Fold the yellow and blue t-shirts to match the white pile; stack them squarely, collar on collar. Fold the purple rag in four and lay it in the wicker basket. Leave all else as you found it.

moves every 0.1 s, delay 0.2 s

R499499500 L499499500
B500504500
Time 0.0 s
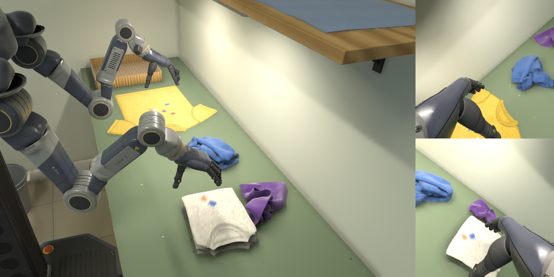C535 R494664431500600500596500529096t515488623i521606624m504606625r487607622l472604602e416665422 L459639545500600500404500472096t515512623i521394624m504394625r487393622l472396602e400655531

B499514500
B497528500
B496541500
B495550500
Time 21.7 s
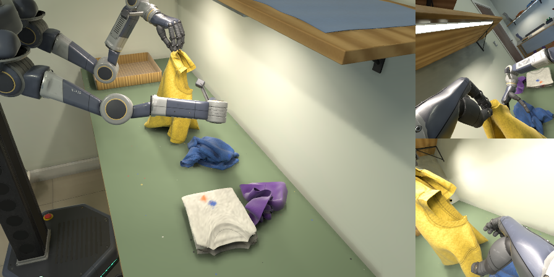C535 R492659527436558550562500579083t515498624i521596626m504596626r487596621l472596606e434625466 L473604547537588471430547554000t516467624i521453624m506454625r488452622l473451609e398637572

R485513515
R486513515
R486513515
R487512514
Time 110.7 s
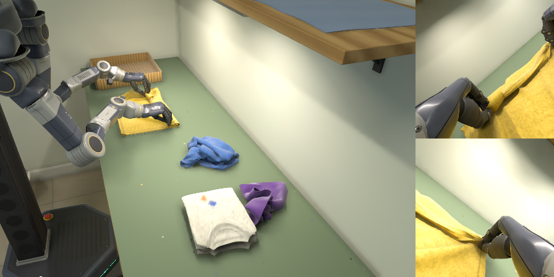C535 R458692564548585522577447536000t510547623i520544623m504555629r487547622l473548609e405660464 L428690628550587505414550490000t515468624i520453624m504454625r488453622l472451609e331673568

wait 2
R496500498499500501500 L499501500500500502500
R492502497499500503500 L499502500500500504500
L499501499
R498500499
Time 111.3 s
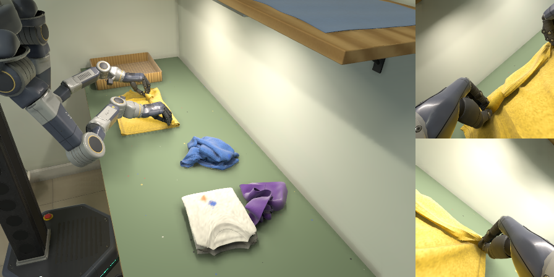C535 R457692564547586521578449536000t510547623i520544623m504555629r487547622l473548609e405660464 L428691628548588505413548489000t515468624i520453624m504454625r488453622l472451609e331672569

hold
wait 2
Rt506509497i500497499m500490495r500502500l499502500 Lt501488496i500506497m500502498r500498500l500499501
Rt505499500i501507502m500497496r500508500l498508501 Lt501495499i501496501m500492500r499491501l498492501
Rt505487501i501516502m500506497r500514500l499514501 Lt500502500i501485502m500486500r499484501l500484501
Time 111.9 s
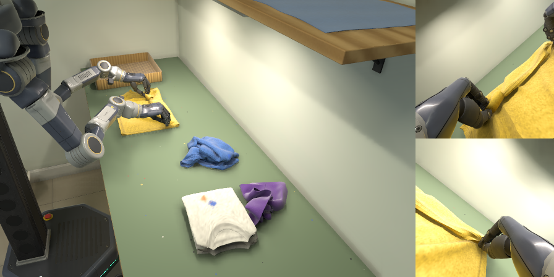C535 R456693563546586521579450536000t510547623i520544623m504555629r487547622l473549609e405661464 L428691628547588505412547489000t515468624i520453624m504454625r488453621l472450609e331672569

Rt505482502i501520502m501511499l500515500 Lt500506501i500483502m500484501r500481501l500482500
Rt506480502i501518501m501508497r500508499 Lt500508501i500481500m500486500r501488499l501490500
Rt503489501i500510500m500504498r500506500l501506499 Lt500504501i500491499l501494499
Rt500497500 Li500497499
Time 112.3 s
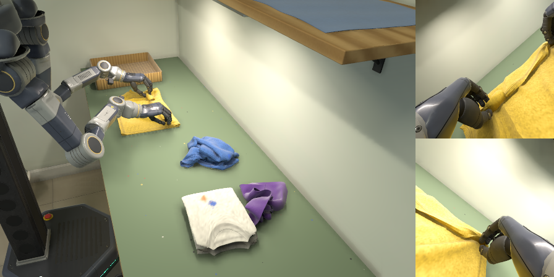C535 R456693563546586521579450536016t515532624i521561625m504565627r487561622l472564610e405661464 L428691628547588505412547489021t515472624i521436626m504437626r487434622l471433610e331672569

Rt499501500m500499500
Li500501500
hold
Rt500503500i500499500r500496500l500495500
Rt501508498i500497499m500499499
Rr500496500
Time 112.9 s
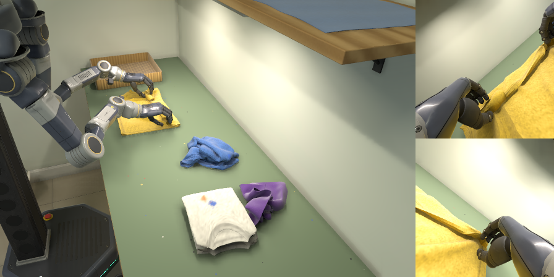C535 R456693563546586521579450536020t515529624i521564625m504564625r487565622l472567609e405661464 L428691628547588505412547489025t515473625i521433625m504433625r488433621l472430609e331672569

R498499499t500497501i500501501m500500501r500503500l500504500 L498499499
R496498498499500501500i500502501m500501501 L496499498500500501500
R493497497l500504500 L493496497500500502500
R491494497499500502500 L489493496500500502500
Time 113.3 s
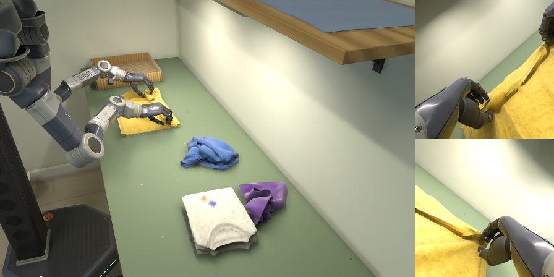C535 R456693563545587521579450536016t516533624i521563625m504564625r487562622l472565609e405661464 L428691628547588505412547489025t515473625i521433625m504433625r488433621l472430609e331673568

R488491496498499503500e502498498 L487489496500501503500
R486487495498498505500e504497496 L487486496499501505500
R485482494497497507500 L486481497499501506500
R484476494496497508500 L485476498499502507500
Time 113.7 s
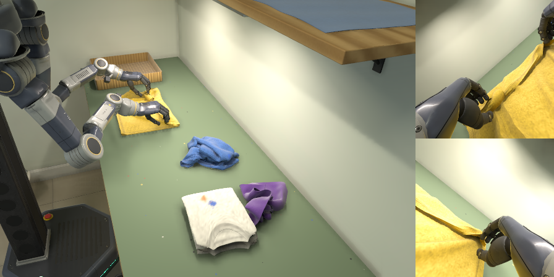C535 R451690562542589519580454538020t515529625i521564625m504564625r487565622l472567609e405660462 L423687626543590505410543490025t515473625i521433625m504433625r488433621l472430609e331672566

R483473493495496509500 L484473499499503508500
R480473493494494509500 L482474499499504509500
R478473492494493508500e514490501 L480475498500504510500e496497530
R476473491494491508500e515489501 L478476498500505510500
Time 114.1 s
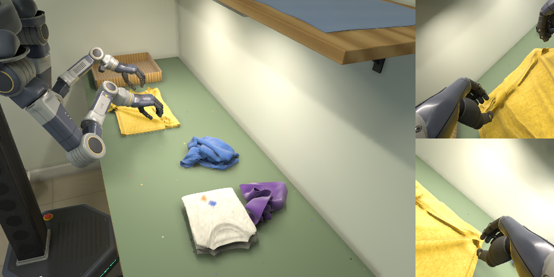C535 R444680559529595515583467545020t515529625i521564625m504564625r487565622l472567609e408658462 L416677626532595502406532493025t515473625i521433625m504433625r488433621l472430609e331672574

R474473491494490509500e514489503 L475476498499506510500
R471473491494490509500e514488506 L474476497499507510500
R473475491495492507500 L475479497500506509500
R479481492496494505500 L480484498500504507500
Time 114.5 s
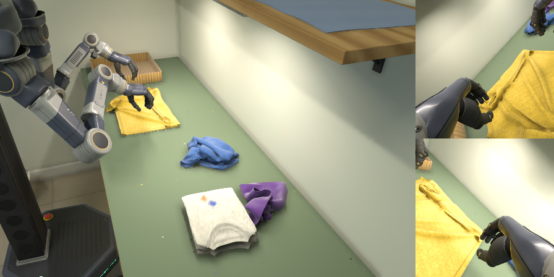C535 R432668555515598510579482559020t515529625i521564625m504564625r487565622l472567609e414653463 L405667625518598500402518500025t515473625i521433625m504433625r488433621l472430609e329669588

R486488495497496504500 L487490498500503504500
R494495497499498502500
L499499499
hold
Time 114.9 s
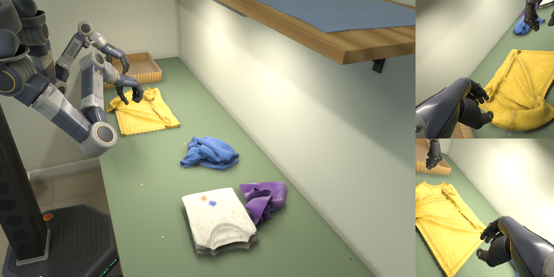C535 R424661553507600505574491566020t515529625i521564625m504564625r487565622l472567609e417651466 L397661625509600500401509506025t515473625i521433625m504433625r488433621l472430609e329668594

hold
R497501499500501500500t500496500i500504500m500504500r500504500l500504500 L507501500500499500500t500499499i500502500m500502500r500501500l500502500
R494503497499502501500 L516503501500498501500
R491507496499504501500 L525507502500497502500t500499500i500501500m500501500
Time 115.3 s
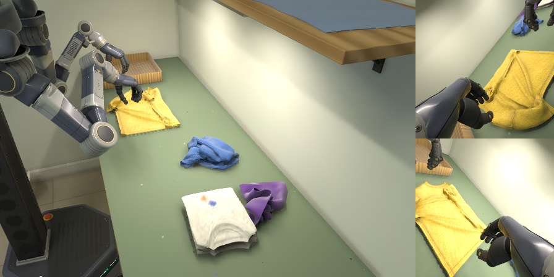C535 R423661553507600506575491566021t515529625i521565625m504565625r487565622l472568609e416651466 L399661625509600499401509506025t515473625i521433625m504433625r488433621l472431609e329667595

R489510495499504501500 L531510503500496502500
R489513495499504501500 L532512503500496501500
R489515496499505502500 L531514503500496501500
R490516496499505502500e493506498 L530516502501496501500
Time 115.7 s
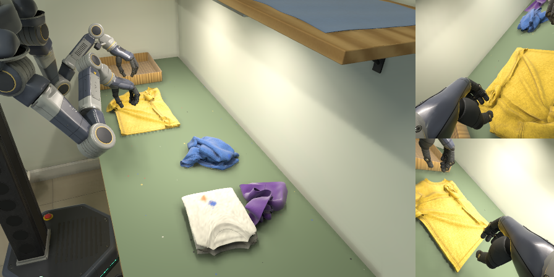C535 R419666551505600503578494562028t515525625i521568625m504568625r487569622l472571609e413654466 L411666626505600499400505500023t515472625i521435625m504434625r488434621l472432609e333666599

R491518496499505501500 L529517502501496501500
R492520496499506502500 L527519502500495502500
R492522497499508502500 L525521502500495502500
R494520498499507502500 L520518501501496501500e506498504
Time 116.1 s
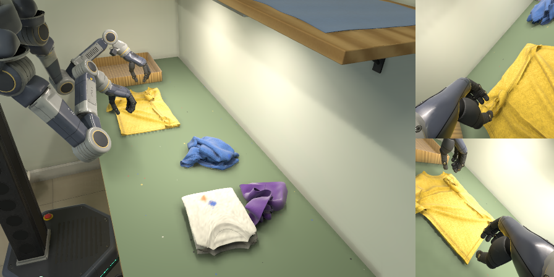C535 R415674550502600502584497555028t515525625i521568625m504568625r487569622l472571609e409657465 L424674628502600499400502494022t515472625i521435625m504434625r488434621l472432609e338664602

R495515498499505502500 L513514501501496501500
R498508498 L506507500
L501501499
hold
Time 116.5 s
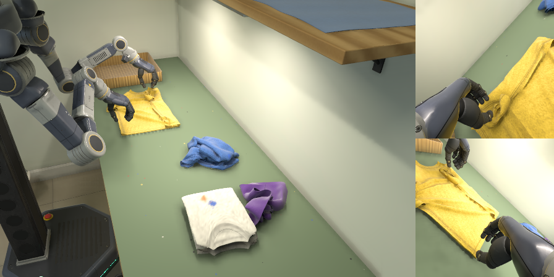C535 R413681549500600500588500548028t515525625i521568625m504568625r487569622l472571609e405660465 L431680628500600500401500489022t515472625i521435625m504434625r488434621l472432609e341663603

R499499499
L499500499
L499503499
L499506498
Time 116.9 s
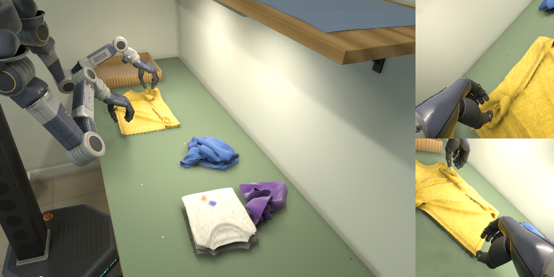C535 R413681549500600500588500548028t515525625i521568625m504568625r487569622l472571609e405660465 L431681628500600500401500489022t515472625i521435625m504434625r488434621l472432609e340664603

L499510497
L499514498
L499515498
L499514497
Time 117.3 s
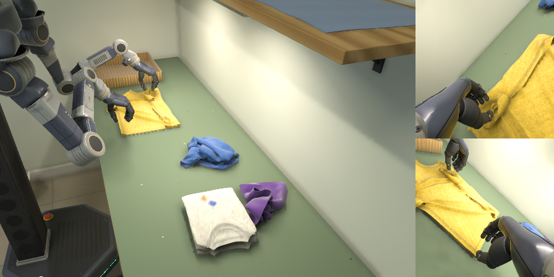C535 R413681549500600500588500548028t515525625i521568625m504568625r487569622l472571609e405660465 L431685628500600500401500489022t515472625i521435625m504434625r488434621l472432609e339665600

L499512498
L498508498
L499503499
hold
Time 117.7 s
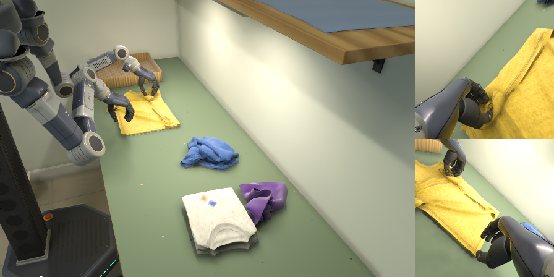C535 R413681549500600500588500548028t515525625i521568625m504568625r487569622l472571609e405660465 L430691627500600500401500489022t515472625i521435625m504434625r488434621l472432609e338666597

hold
L499499499
Lt500496500i500504500m500504500r500503500l500504500
Lt500495500i500505500r500504500l500505500
Lt500495500i500505500m500505500r500504500l500505500
Lt500495500i500505500m500505500r500504500l501505500
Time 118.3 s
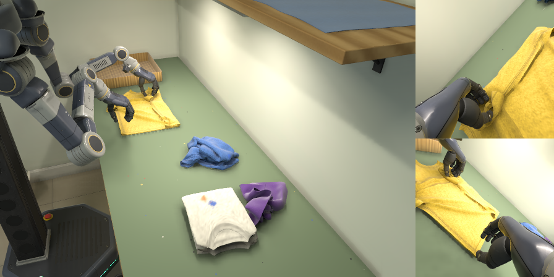C535 R413681549500600500588500548028t515525625i521568625m504568625r487569622l472571609e405660465 L430691627500600500401500489019t515470625i521436625m504436625r488435621l472434609e338666597

Lt500495500i500505500m500505500r500504500l501505500
Lt500495500i500505500m500505500r500504500l500505500
Lt500495500i500506500m500505500r500504500l500505500
Lt500495500i500506500m500505500r500504500l500505500
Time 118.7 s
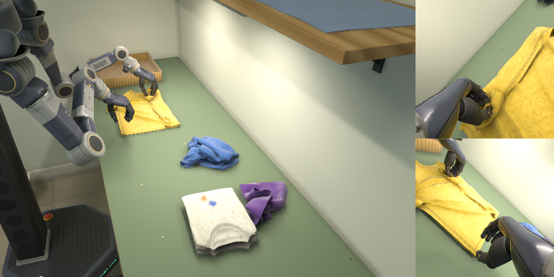C535 R413681549500600500588500548028t515525625i521568625m504568625r487569622l472571609e405660465 L430691627500600500401500489007t515464625i521443626m504442625r488440621l473441609e338666597

Lt499495500i500506500m500505500r500504500l500505500
Lt500493499i500507498m500505500r500504500l500505500
Lt500492499i500507498m500506500r500504500l500505500
Lt500493498m500502499r500507500
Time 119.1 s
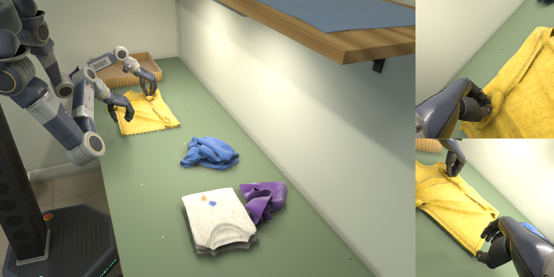C535 R413681549500600500588500548028t515525625i521568625m504568625r487569622l472571609e405660465 L430691627500600500401500489000t515462626i521447626m504448626r488445621l472447609e338666597

Lt501487496i499507498m500503498
Lt501482494i498509496m501504497
Li498510496
hold
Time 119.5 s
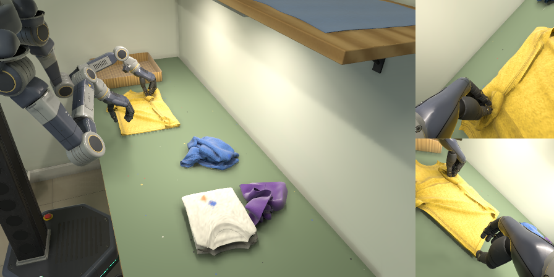C535 R413681549500600500588500548028t515525625i521568625m504568625r487569622l472571609e405660465 L430691627500600500401500489000t515462626i522449626m503449626r488452622l472451609e338666597

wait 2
L499496499500500499500t502480493i499513495m500506497
L497493499500500498500t503479492
L495489499500500497500
L493487498500500496500
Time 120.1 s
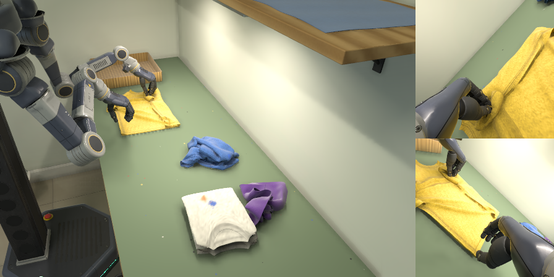C535 R413681549500600500588500548028t515525625i521568625m504568625r487569622l472571609e405660465 L430690627501600500401501489000t514461626i521448626m504449626r488453621l472451609e338667597

L491488498501500496500
L490489498501500496500
L490492497500500496500
L492495498500500497500
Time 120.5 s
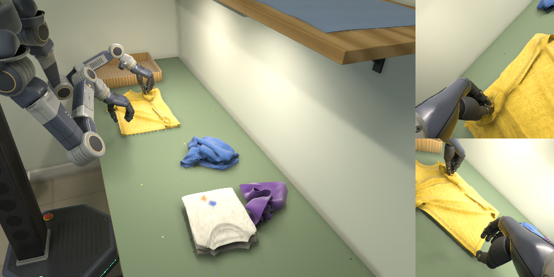C535 R413681549500600500588500548028t515525625i521568625m504568625r487569622l472571609e405660465 L427685627507600501401507488000t514461626i521449626m503449626r488453621l472451609e335668593

L496497498
L498498499
hold
hold
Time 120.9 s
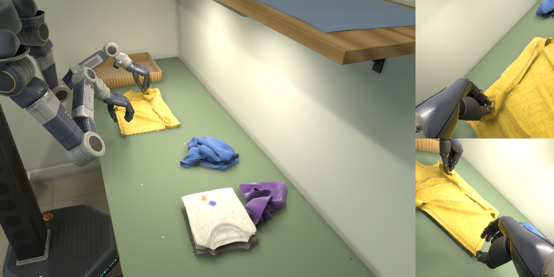C535 R413681549500600500588500548028t515525625i521568625m504568625r487569622l472571609e405660465 L425683627510599501401510489000t514461626i521449626m503449626r488453621l472451609e334669590

hold
L496499498501500498500
L492498498501500497500
L489498497500500496500
L486498497500500494500
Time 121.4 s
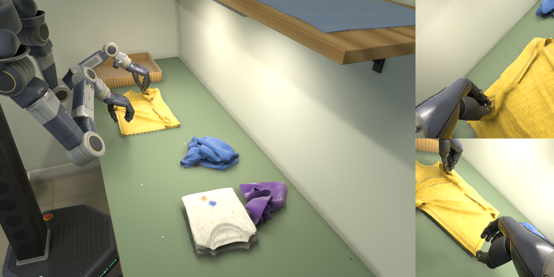C535 R413681549500600500588500548028t515525625i521568625m504568625r487569622l472571609e405660465 L424683626512599501401512489000t514461626i521449626m503449626r488453621l472451609e333670588

L486499497501500494500
L486500497501500494500
L487503496501500494500
L487506496501500495500
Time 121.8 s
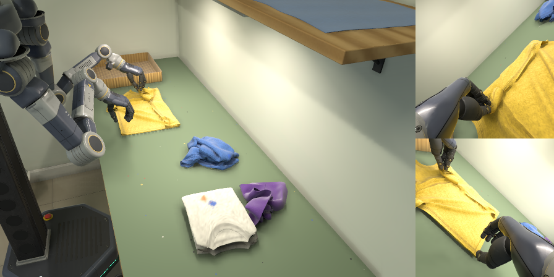C535 R413681549500600500588500548028t515525625i521568625m504568625r487569622l472571609e405660465 L418683625520598502403520489000t514461625i521449626m503449626r488453621l472451609e331672576

L488508497501500495500
L489509497501500495500
L489510497500500496500
L490510498500500496500
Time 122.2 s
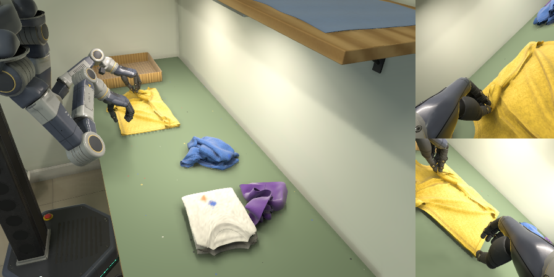C535 R413681549500600500588500548028t515525625i521568625m504568625r487569622l472571609e405660465 L414686624529596503405529489000t514461625i521449626m503449626r488453621l472451609e332672564

L493508498
L495506499500500499500
L497503499500500499500
hold
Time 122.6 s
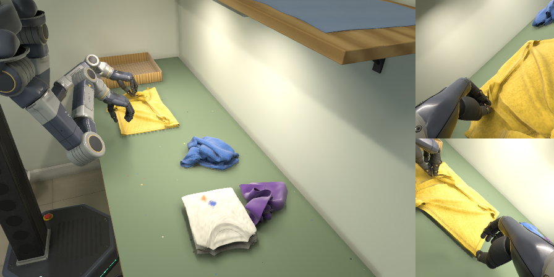C535 R413681549500600500588500548028t515525625i521568625m504568625r487569622l472571609e405660465 L410690624533594504406534489000t514460625i521449626m503449626r488453621l472451609e333672558

hold
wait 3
Lt502482494i499511496m501504498r500498500l500498500
Lt502494497i500500499m500496499r499491501l499493501
Lt501508499i500488500m500487500r500484501l499484501
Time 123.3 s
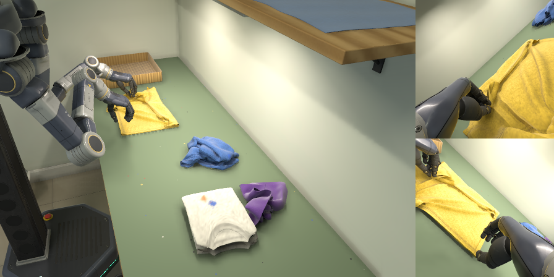C535 R413681549500600500588500548028t515525625i521568625m504568625r487569622l472571609e405660465 L410690624534594504407534489000t514461625i521449626m504449626r488453621l472451609e333672557

Lt501513499i500484500m500484500r500481501l500484500
Lt501515499i499489498r500488499
Lt500509500i500491499r500494499l501493499
Lt500503500i500497500m500499500
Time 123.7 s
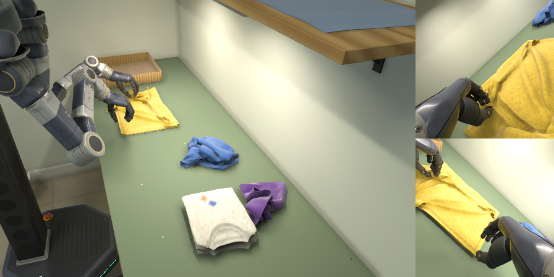C535 R413681549500600500588500548028t515525625i521568625m504568625r487569622l472571609e405660465 L410690624534594504407534489022t515471624i521436626m504434626r487434622l472434610e333672557

hold
Lt500499500
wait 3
L497498498
L494496497500500501500
L490493495500500503500
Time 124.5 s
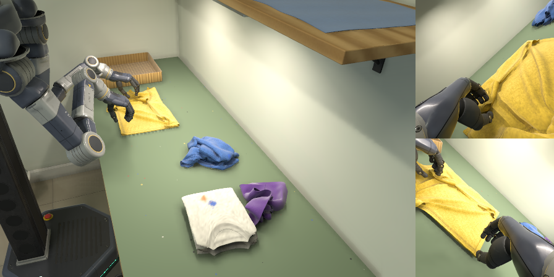C535 R413681549500600500588500548028t515525625i521568625m504568625r487569622l472571609e405660465 L410690623534594503407534489026t515474624i521433626m504433626r487432621l472431609e333672557

L487489493499500505500
L486481489499499506500
L485475484499498507500
L484476480499498508500
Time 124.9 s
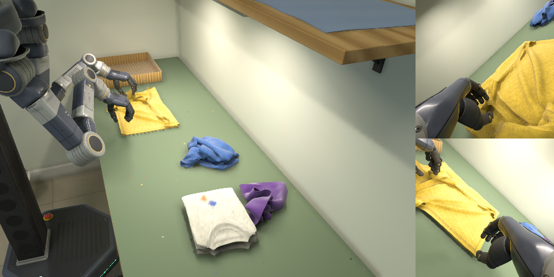C535 R413681549500600500588500548028t515525625i521568625m504568625r487569622l472571609e405660465 L405687621529596503405529488026t515474624i521433626m504433626r487432621l472431609e333671556

L484481478499498508500
L483490476498498509500e503497485
L482498474498497509500e504494475
L480504471498496509500e502490465
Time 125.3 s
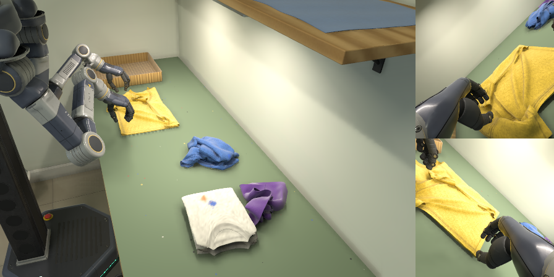C535 R413681549500600500588500548028t515525625i521568625m504568625r487569622l472571609e405660465 L398678612517598503403517485026t515474624i521433626m504433626r487432621l472431609e333670551

L480508469498497509500e500486460
L483510474499498507500
L487510481499498505500
L493506490499499503500
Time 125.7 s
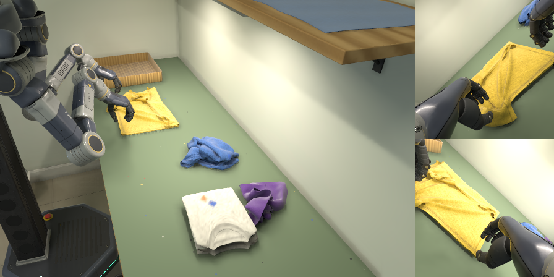C535 R413681549500600500588500548028t515525625i521568625m504568625r487569622l472571609e405660465 L389680600504600500402504479026t515474624i521433626m504433626r487432621l472431609e334664534

hold
L499499500
hold
R499500499 L499500499
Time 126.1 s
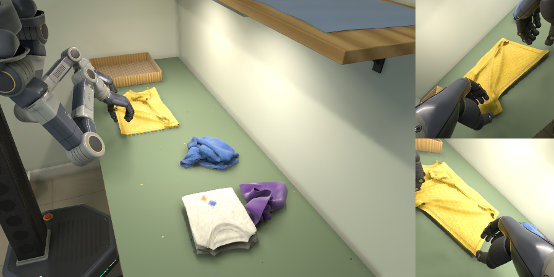C535 R413681549500600500588500548028t515525625i521568625m504568625r487569622l472571609e405660465 L386682596500600500402500478026t515474624i521433626m504433626r487432621l472431609e333662530

R499503500 L499503499
R499507500 L499507499
R499511500500501500500 L499510500
R499514501e497502497 L498513499
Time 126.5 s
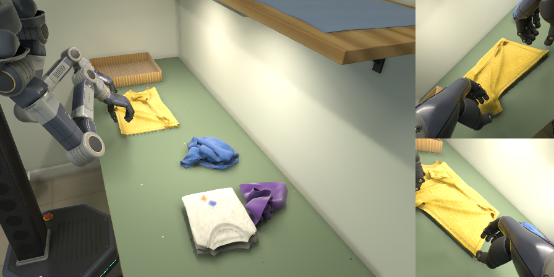C535 R413682549500600500588500548028t515525625i521568625m504568625r487569622l472571609e404661465 L386683596500600500402500478026t515474624i521433626m504433626r487432621l472431609e333661529

R499516501500501499500 L498515499
R500516501500502499500 L498515499
R499516501 L498514499e502494492
R499515501500501500500 L498514499e503495493
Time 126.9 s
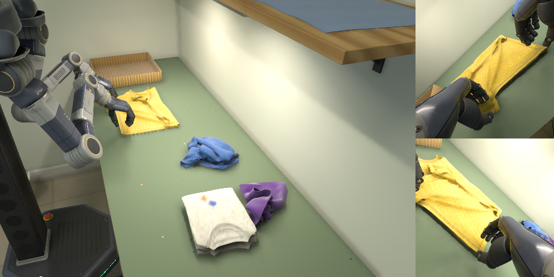C535 R413689549500600500589500546028t515525625i521568625m504568625r487569622l472571609e402662463 L386689596500600499402500478026t515474624i521433626m504433626r487432621l472431609e333659525

R499512500 L498511499
R499509500 L498508499
R499504500
L499503499
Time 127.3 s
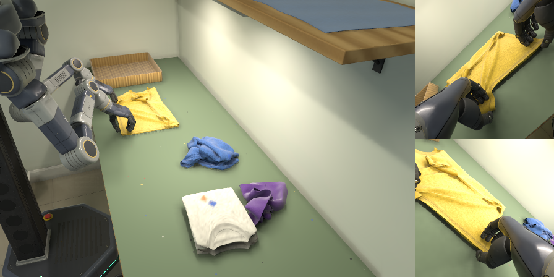C535 R413695550500600500589500545028t515525625i521568625m504568625r487569622l472571609e400663462 L385695596501600500402501478026t515474624i521433626m504433625r487432621l472431609e333658523

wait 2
Lm501499501
Li500499500
R499500501 Lm501498501r500500501
Rm499500500
Lm500498501
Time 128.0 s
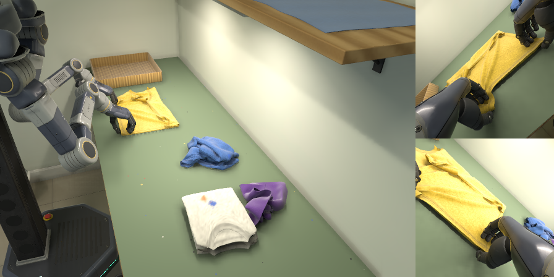C535 R413695550501600500589500545028t515525625i521568625m504568625r487569622l472571609e400663462 L385695596501600500402501478026t515474624i521433625m504433625r487432622l472431609e333657523

hold
Lr500500499
hold
Rt500506500i500495500m501495500r500494500l500495500 Lt500495500i500505500m500504501r500506500l500505500
Lr500505500
Rt500506500i500495500m500495500r500494500l500495500 Li500505500m500504500r500505500l500505500
Rt500506500i500495500m500495500r500494500l500495500 Lt500496500i500505500m500499500r500506500l500505500
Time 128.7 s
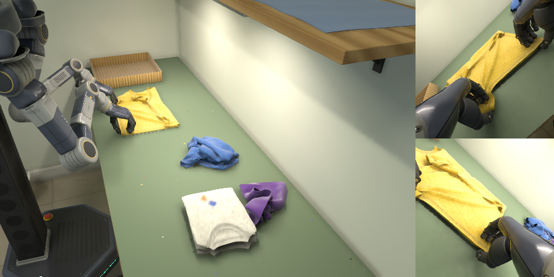C535 R413695550501600500589500545021t515529625i521565625m504565625r487564622l472567609e400663462 L386695596501600500402501478020t515471624i521436626m504435625r487436622l472434609e333657523

Rt500505500i500495500m500495500r500494500l500495500 L497503499t500496500i500505500m500499500l500505500
Rt500505500i500494500m500495500r500494500l500495500 Lt500496500i500506500r500505500l500505500
Rt500506500i500494500m500494500r500494500l500494500 Lt500496500i500506500m500499501r500506500l501505500
Rt500506500i500494500m500494500r500494500l500495500 Lt500496500i500506500r500506500l501505500
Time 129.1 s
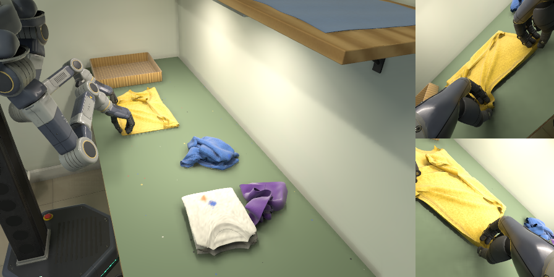C535 R413695550501600500589499545009t515535625i521560626m504560626r487557622l472561609e400663462 L385695596501600500402501478013t515466624i521441626m504434625r487442622l472440609e333657523

Rt500506500i500493500m500494500r500494499l501494500 Lt500496500i500507499r500506500l500505500
Rt500508499i500493499m500494499r500494499l501494500 Lt500496500i500508499r500506499l500505500
Ri500491498m500494499r500495500l500494500 Lt500495500r500506499l500505500
Rt499507499m500494500l500495500 Lt500494499i499507498l500505500
